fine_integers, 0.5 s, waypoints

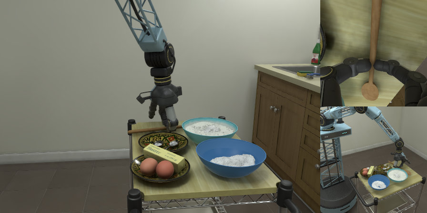R 741 464 9, 13 6 -99, -12 99 4, 3, tips 0 -16 157, 30 126 156, 0 10 159, -30 126 155. Camera 517 -547 392, 18 94 -28, 98 -19 0
74109,46391,875,-1725,29998,778,275,0,-1642,15703,3034,12561,15614,0,963,15946,-3035,12627,15520

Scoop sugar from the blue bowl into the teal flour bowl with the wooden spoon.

74147,46394,549,-1718,29997,821,0,0,-742,15203,3034,12537,15636,0,-537,15146,-3034,12668,15476
